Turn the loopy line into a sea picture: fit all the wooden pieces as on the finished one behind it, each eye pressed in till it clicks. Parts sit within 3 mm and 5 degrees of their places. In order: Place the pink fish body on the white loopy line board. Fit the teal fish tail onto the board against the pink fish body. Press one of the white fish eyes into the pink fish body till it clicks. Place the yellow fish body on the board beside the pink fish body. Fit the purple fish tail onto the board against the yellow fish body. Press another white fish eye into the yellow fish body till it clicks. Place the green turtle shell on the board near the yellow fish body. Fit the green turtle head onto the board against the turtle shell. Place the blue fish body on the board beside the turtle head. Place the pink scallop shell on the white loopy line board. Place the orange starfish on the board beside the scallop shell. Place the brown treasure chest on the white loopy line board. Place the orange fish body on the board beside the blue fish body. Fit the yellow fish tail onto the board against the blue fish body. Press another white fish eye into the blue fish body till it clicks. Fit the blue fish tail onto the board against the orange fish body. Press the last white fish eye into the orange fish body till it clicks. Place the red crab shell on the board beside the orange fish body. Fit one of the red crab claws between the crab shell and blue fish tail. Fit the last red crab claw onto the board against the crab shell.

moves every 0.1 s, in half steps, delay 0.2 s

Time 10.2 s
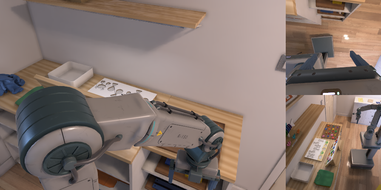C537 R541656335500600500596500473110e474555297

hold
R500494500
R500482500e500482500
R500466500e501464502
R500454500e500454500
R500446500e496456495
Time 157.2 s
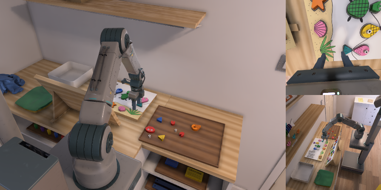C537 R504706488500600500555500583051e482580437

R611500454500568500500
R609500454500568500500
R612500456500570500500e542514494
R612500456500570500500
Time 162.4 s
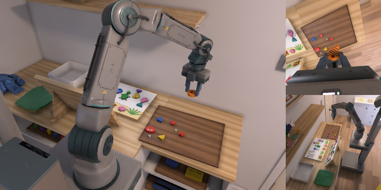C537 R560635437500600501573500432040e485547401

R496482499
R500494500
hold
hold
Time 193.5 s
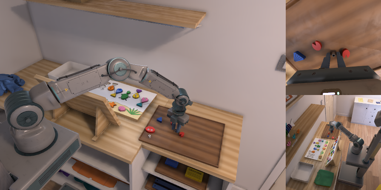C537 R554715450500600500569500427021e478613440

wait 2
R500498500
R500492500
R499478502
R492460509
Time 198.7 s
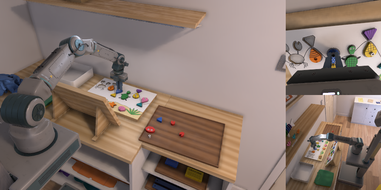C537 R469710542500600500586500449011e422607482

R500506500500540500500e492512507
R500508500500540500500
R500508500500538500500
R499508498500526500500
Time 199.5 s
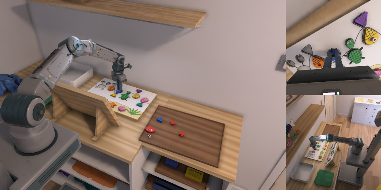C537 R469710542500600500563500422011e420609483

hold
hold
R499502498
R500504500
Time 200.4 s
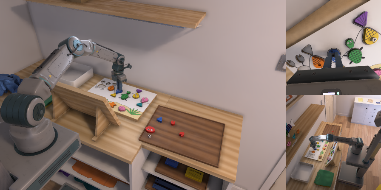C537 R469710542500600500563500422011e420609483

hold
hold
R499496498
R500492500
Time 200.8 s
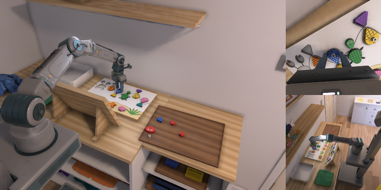C537 R469711542500600500563500422042e420609483

R505484494
R513476488
R532474469502504499500
R555480446503506497500e516460485
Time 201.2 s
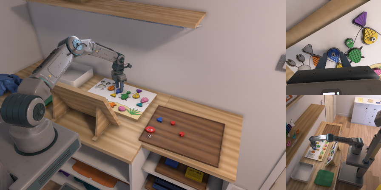C537 R470708540500600500563500422042e420606482

R571490424503508497500e524462482
R581496415503508497500
R586498411503510497500
R588500411503510495500
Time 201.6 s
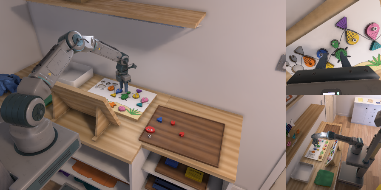C537 R483705526502600502559501419042e425598478

R586500411501510496500
R586500411501508496500
R585500409503508495500e551488470
R585500409503510495500
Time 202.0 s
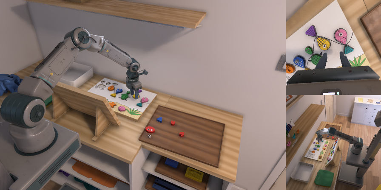C537 R501705507506600504553500415042e437593472

R584498412503510495500
R584498412503508495500
R581502415501508496500
R574508421501508496500
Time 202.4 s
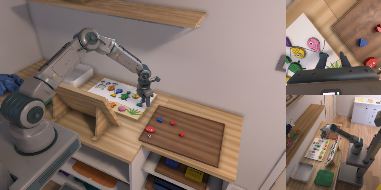C537 R519705488509599505547500412042e448592464

R562514435501508498500
R548516450501506498500e533518479
R530514468e520516490
R514510485
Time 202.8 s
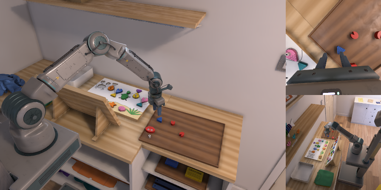C537 R531707475511599506543500410042e458594457

R506504494
hold
hold
hold
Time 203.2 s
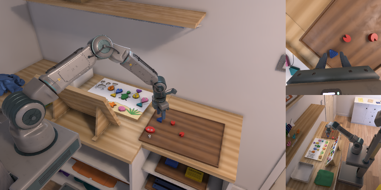C537 R535709472512599506542500409042e460596457

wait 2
R498510499
R496522499500502500500
R496528499
R498528499
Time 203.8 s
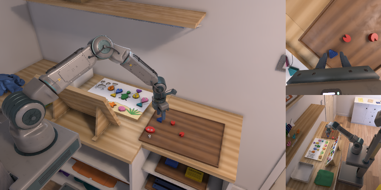C537 R534711472512599506542500409042e460597457

R499522498
R500514500
hold
hold
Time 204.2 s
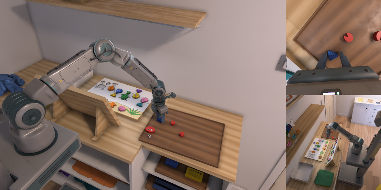C537 R534715471512599505541500409042e461600457

hold
R500500500502500499460
R500500500500500500460
R500500500500500500469
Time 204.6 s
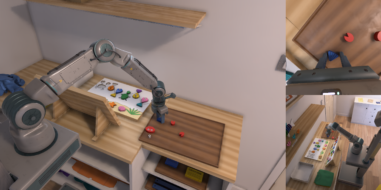C537 R534716472512599506541500409031e461600457

hold
R500496500
R500490500
R497478503
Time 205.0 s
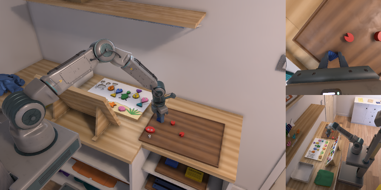C537 R534715472512599506542500409031e461600457

R489462512500496500500
R474452531500486500500
R451452559500476500500
R431464583500466500500
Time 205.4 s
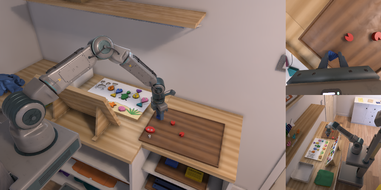C537 R531709475512599507545500411031e458594457

R421478597498460501500e445480533
R418490602498458501500e448492535
R414498603500458500500e451496532
R414500603502458499500e454500528
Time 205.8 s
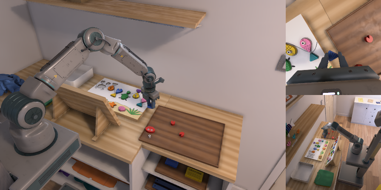C537 R516703494510599509568500427031e447589463

R416500603500456500500
R414500603500456500500
R414502603500458500500
R414500603501458502500
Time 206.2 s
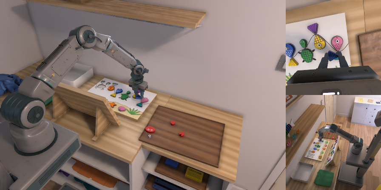C537 R498703516507599512588500452031e438590470

R414500601500456500500
R414500601500458500500
R414500603500458500500e463542528
R417502598500458500500e469552530
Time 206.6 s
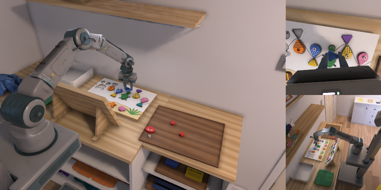C537 R480703538503599513598500481031e430596476

R423504590502460499500e473554527
R435508576502468501500
R449512559501476502500
R468514539500484500500
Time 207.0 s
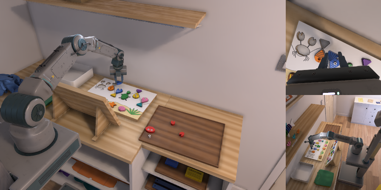C537 R464704557499599514600500509031e425607481

R482512522500490500500
R490508509
hold
R500500500
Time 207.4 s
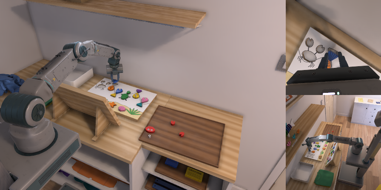C537 R459706563497599513598500518031e424615483

hold
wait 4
R500510500500498500500
R500520500500496500500
R500524500
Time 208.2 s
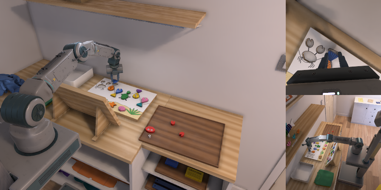C537 R459708563497599513598500518031e424615483

R500520500500498500500
R500514500
R500512500
R500510500
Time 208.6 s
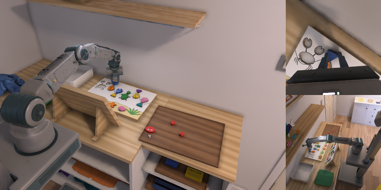C537 R459711563497599513598500520031e425619483

R500508500
hold
hold
R500506500500500500510
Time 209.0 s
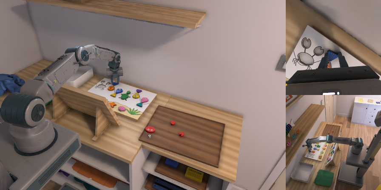C537 R459712563497599514598500520031e425620483

R500506500500500500509
hold
hold
R502500499
R502496499
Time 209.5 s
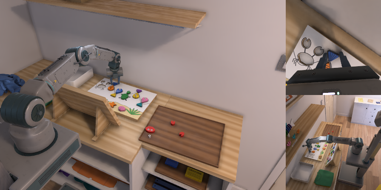C537 R459713563497599514598501520040e425620483

R502484499
R501466498
R509462481499506498500
R522468454499512498500
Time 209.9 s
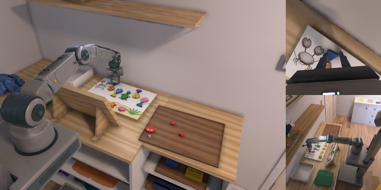C537 R460709563497599514598500520040e425617483

R538478424498518501500
R551488401496522501500
R556498387496526499500
R556500383496528499500e514436471
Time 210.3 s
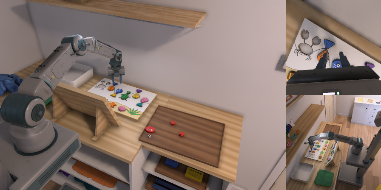C537 R468705545499599512600500506040e426600479

R556500381496528501500e519446471
R558500380496528501500e526454469
R556500383496528501500e532460467
R556500381494528500500e536466466
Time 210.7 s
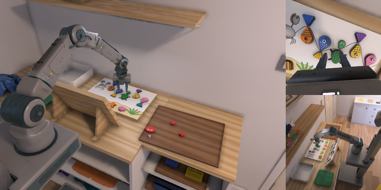C537 R479705520501600510599500485040e430588472

R556500381494528500500e538470466
R556500383496526501500e539474463
R556500383496526501500
R554500381496528501500
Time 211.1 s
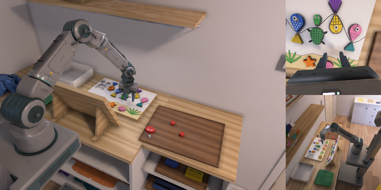C537 R489705498502600507595500468040e438581464

R556500381496528501500
R556500381495528504500
R556500383495528504500
R555500383496526501500
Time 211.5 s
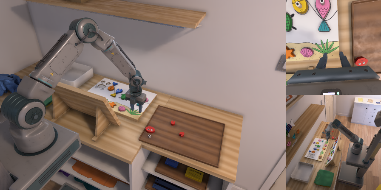C537 R502705470502600503585500447040e448577455

R549502387496526501500
R548506396497524503500e542508466
R539514415499520502500
R529518437498514501500
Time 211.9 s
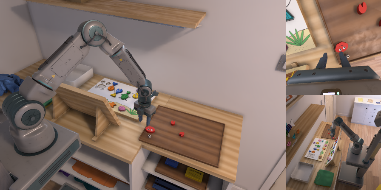C537 R512706447500600501574500433040e457578446

R519516459498510501500
R510510478
R506504492
hold
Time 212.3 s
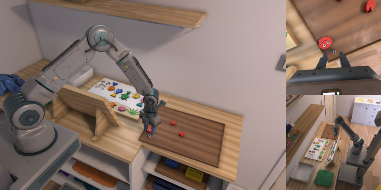C537 R516709440500600500570500428040e463580442

R500500500
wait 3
R498510501500500500481
R498522501
R500528500
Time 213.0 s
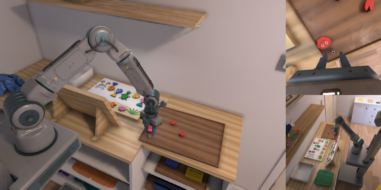C537 R516709439500600500570500428040e463581442

R500526500
R500520500
R500514500
R500506500
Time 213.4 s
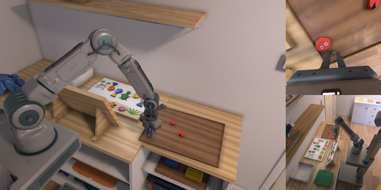C537 R516715439500600500570500428021e466584442

hold
hold
R500500500500500500479
hold
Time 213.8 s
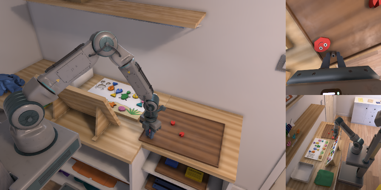C537 R516716439500600500570500428021e466585442

hold
hold
R500496500
R498490501
R497476505
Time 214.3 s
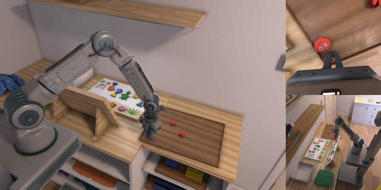C537 R516715439500600500570500428011e466585442

R493462511
R482454531
R464452559500498500500
R449462587500496500500
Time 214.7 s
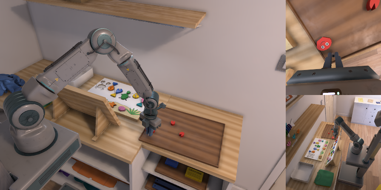C537 R515710441500600500570500428011e461580443

R438478600500496500500e433488554
R436492607500496500500
R435498610500494500500
R435500610500494500500
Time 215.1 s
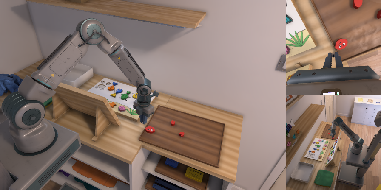C537 R504703459500600500571500430011e448576454

R435500610
R435500610500496500500
R434500608502494499500
R434500608502494499500e440522543
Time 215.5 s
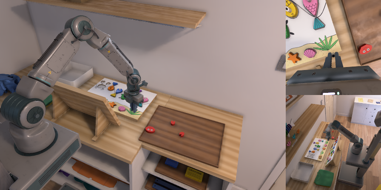C537 R490703483500600500574500432011e435578464

R435500610501496502500
R433500610501496502500
R434500608500496500500
R436500607502494499500
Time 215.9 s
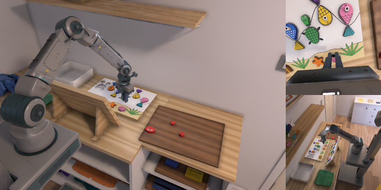C537 R477703506500600500576500435011e423584473

R434500608502494499500
R437500603500496500500
R441500595500496500500e464552527
R450504582
